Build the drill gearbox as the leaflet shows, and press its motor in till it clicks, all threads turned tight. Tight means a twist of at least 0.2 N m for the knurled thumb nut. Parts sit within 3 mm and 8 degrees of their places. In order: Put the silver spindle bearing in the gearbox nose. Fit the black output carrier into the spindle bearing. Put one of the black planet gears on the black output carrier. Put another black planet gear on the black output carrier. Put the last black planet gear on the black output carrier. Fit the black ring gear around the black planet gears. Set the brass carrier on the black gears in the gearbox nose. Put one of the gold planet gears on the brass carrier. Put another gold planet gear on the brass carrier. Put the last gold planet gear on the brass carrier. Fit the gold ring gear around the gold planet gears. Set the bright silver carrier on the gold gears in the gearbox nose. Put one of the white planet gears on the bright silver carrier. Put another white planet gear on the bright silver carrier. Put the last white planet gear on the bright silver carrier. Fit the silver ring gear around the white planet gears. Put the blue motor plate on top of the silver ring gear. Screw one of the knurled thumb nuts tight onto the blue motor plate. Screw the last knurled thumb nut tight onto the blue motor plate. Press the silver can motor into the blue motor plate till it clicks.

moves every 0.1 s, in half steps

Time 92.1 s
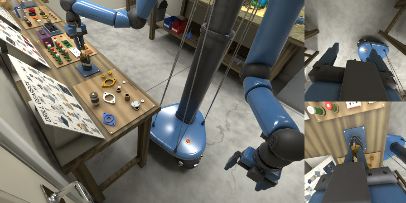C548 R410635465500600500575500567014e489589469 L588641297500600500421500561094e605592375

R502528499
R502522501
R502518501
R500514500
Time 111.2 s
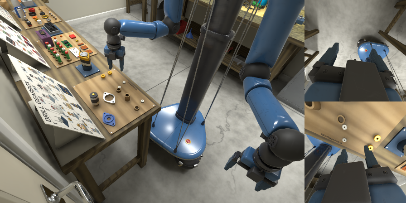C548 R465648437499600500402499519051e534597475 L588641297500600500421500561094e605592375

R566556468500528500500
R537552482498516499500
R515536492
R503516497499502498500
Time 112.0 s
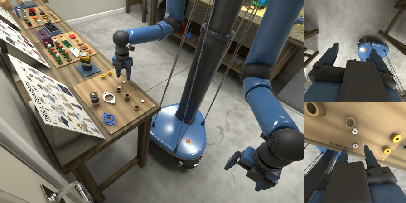C548 R473657433500600500405500530051e538596479 L588641297500600500421500561094e605592375

R500514500500500500476
R499528502
R499530502
R500530500
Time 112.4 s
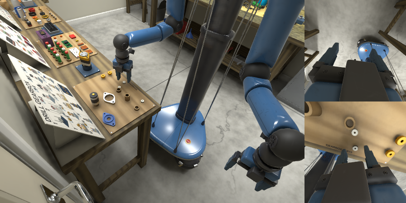C548 R473663434500600500405500530047e538596479 L588641297500600500421500561094e605592375

R500526500499500502500
R500520500
R500512500
hold
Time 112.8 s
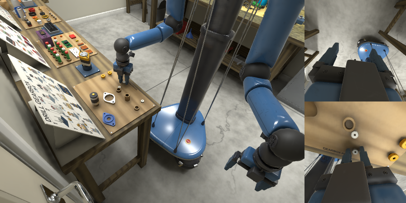C548 R473667433500600500405500530027e538596479 L588641297500600500421500561094e605592375

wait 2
R502500501500500500479
hold
R500498500
hold
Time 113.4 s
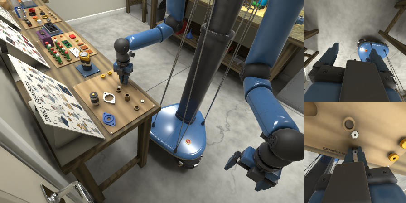C548 R473667433500600500405500530015e538596479 L588641297500600500421500561094e605592375

hold
hold
R498488501
R493464504
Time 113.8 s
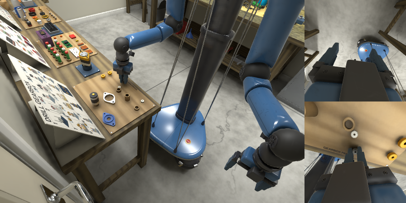C548 R472664434500600500405500530014e538596479 L588641297500600500421500561094e605592375

R471444512
R438430525
R412428536
R398434540
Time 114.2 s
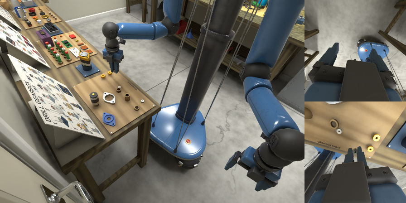C548 R457649440500600499405500530014e532597474 L588641297500600500421500561094e605592375

R393436542502502501500
R395438543
R395440543
R395442543
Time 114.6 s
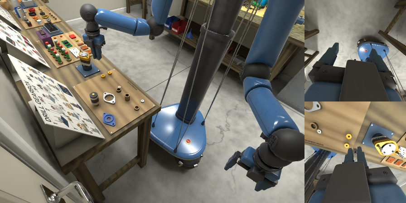C548 R434636449500600499405500531014e513596467 L588641297500600500421500561094e605592375

R395448543
R397458542500502500500
R417480533
R450510520
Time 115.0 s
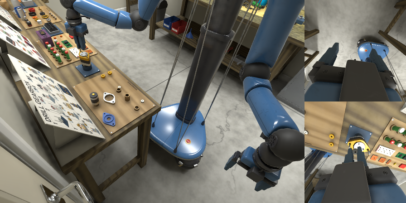C548 R414629457500600499405501532014e492591466 L588641297500600500421500561094e605592375

R476522509
hold
hold
hold
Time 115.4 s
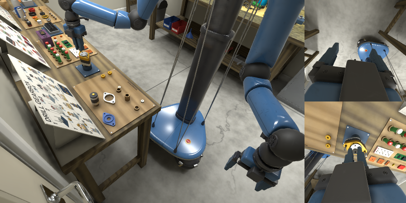C548 R412632458500600500405500531014e490590467 L588641297500600500421500561094e605592375

hold
R500516500
R502528501
R502528501
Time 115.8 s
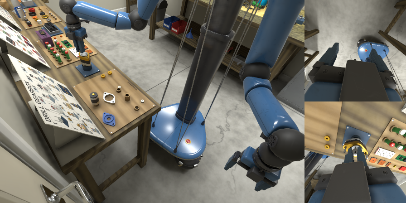C548 R412636458500600500405500532014e491590467 L588641297500600500421500561094e605592375

R502522501
R502518501
R500516500
R499514502
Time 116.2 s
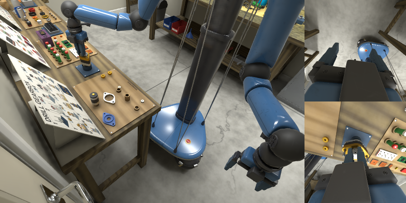C548 R412640458500600500405500532014e491590467 L588641297500600500421500561094e605592375

R500510500
R500506500
R500504500
hold
hold
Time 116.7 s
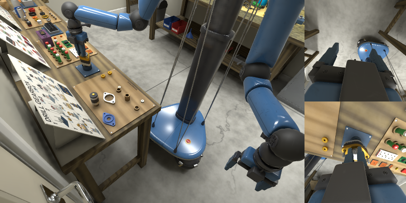C548 R412640458500600500405500532014e491590467 L588641297500600500421500561094e605592375

R498500499
hold
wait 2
R500500500500500500510
R500500500500500500507
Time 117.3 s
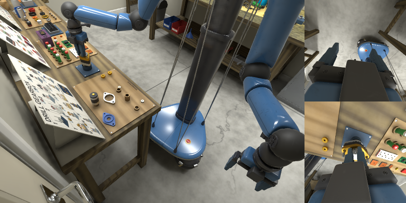C548 R412640458500600500405500532014e491590467 L588641297500600500421500561094e605592375

hold
hold
hold
R502486501
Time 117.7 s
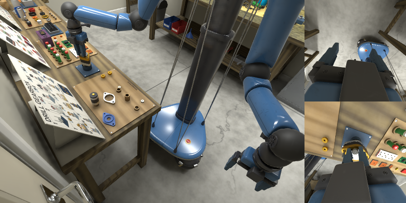C548 R412641458500600500405500532021e491590467 L588641297500600500421500561094e605592375

R502466501
R510452495
R523450486500496500500
R549472469501492498500
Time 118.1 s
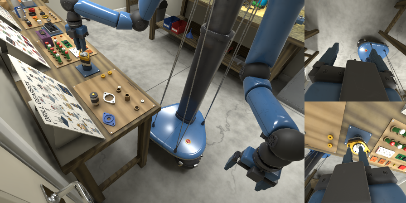C548 R416630456499600500404500530021e492591466 L588641297500600500421500561094e605592375

R577504453501490498500
R592526445500488500500
R595536441500486500500
R593540443500486500500
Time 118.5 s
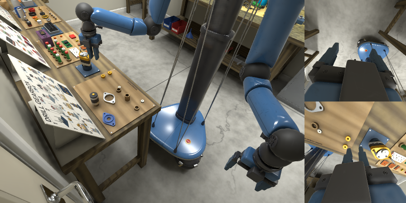C548 R436636443500600500402500520021e508596466 L588641297500600500421500561094e605592375

R592542445500486500500
R593542443499486498500
R591544442498486499500
R588548445498488499500
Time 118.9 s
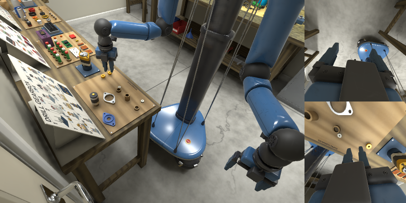C548 R454645432500600500401499511021e524597470 L588641297500600500421500561094e605592375

R582552452498488499500
R557550465498492499500
R529546482501496498500
R511532493
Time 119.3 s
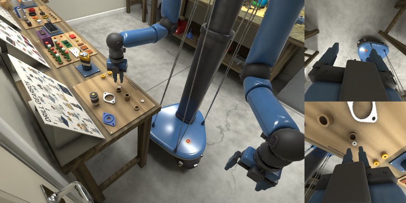C548 R467657424500600501400500504021e530597474 L588641297500600500421500561094e605592375

R503512497498500499500
hold
hold
R498512499500500500505
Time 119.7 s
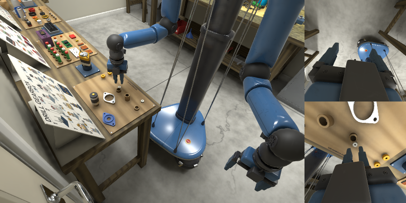C548 R468657424500600500400500504021e530597474 L588641297500600500421500561094e605592375

R498526501
R499530502
R500530500
R500526500
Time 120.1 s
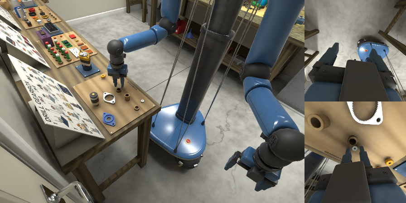C548 R467665424500600500400500504026e530597473 L588641297500600500421500561094e605592375

R500520500
R500512500
hold
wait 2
R500498500500500500479
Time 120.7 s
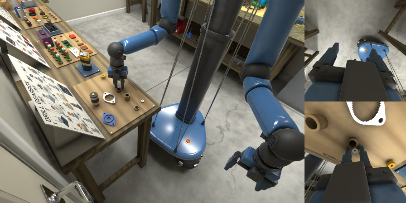C548 R467667424500600500400500504026e529597473 L588641297500600500421500561094e605592375

hold
R500500500
hold
hold
hold
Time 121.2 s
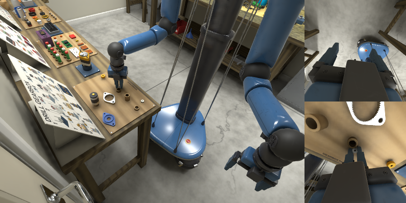C548 R467667424500600500400500504014e529597473 L588641297500600500421500561094e605592375

R500488500
R499464502
R483444516500514500500
R455432536500536500500
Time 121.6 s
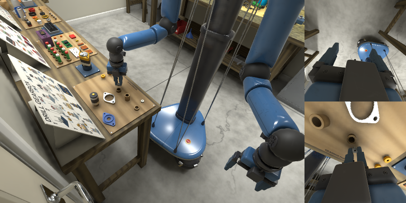C548 R466660425500600500400500509014e530597473 L588641297500600500421500561094e605592375

R432430552500552500500
R418438563500562500500
R414444570502566501500
R411444571502568499500
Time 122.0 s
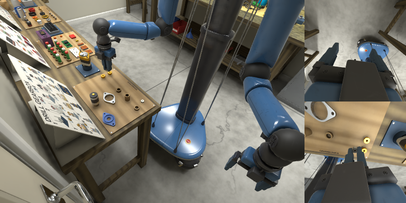C548 R449645438500600499414500551014e522597469 L588641297500600500421500561094e605592375

R411444571502570501500
R411444571502568501500
R414448570500566500500
R417456567500566500500
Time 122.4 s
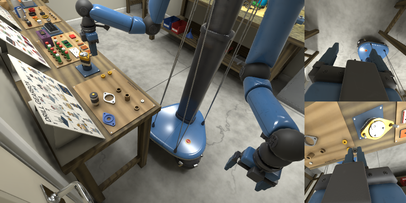C548 R429633454500600499452501588014e506595467 L588641297500600500421500561094e605592375

R431476554502554501500
R456502535502534501500
R478514516502518501500
hold
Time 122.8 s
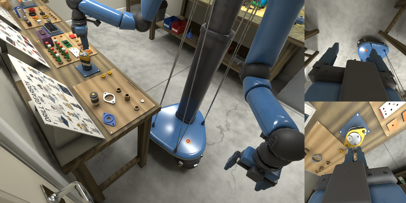C548 R418632463500600500480500598014e496592468 L588641298500600500421500561094e605592375

R500500500
hold
hold
R500514500
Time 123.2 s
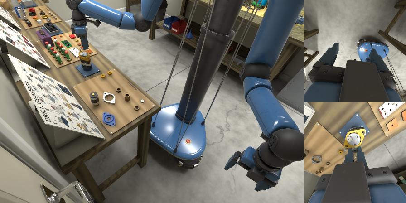C548 R418632463500600500480500598014e496592468 L588641297500600500421500561094e605592375

R500526500
R502526501
R502522501
R502520501
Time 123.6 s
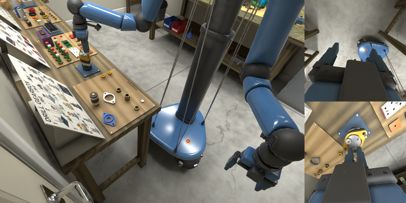C548 R418637463500600500480500598014e497593468 L588641297500600500421500561094e605592375

R500516500
R500512500
R500510500
R500506500
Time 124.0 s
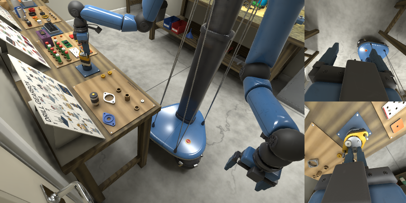C548 R419640463500600500480500598014e498593468 L588641297500600500421500561094e605592375

hold
hold
R500504500498500499510
R500504500498500499508
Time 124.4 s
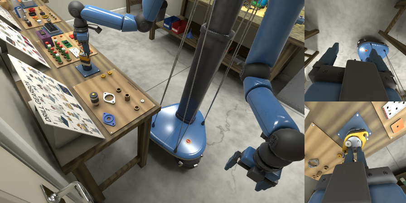C548 R419640463500600500480500598014e498593469 L588641297500600500421500561094e605592375

hold
hold
R500486500
R500462500
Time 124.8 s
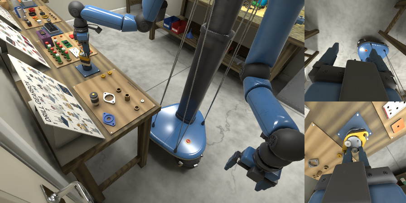C548 R419641463500600499480501598022e498593469 L588641297500600500421500561094e605592375

R509450492500504500500
R527452479500510500500
R554472460500518500500
R581498439500528500500
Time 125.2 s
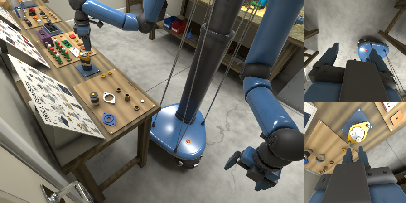C548 R425631458500600499488500599022e501594468 L588641298500600500421500561094e605592375

R596518427500534500500
R599524424501536498500
R598526426499536498500
R598528426498536499500
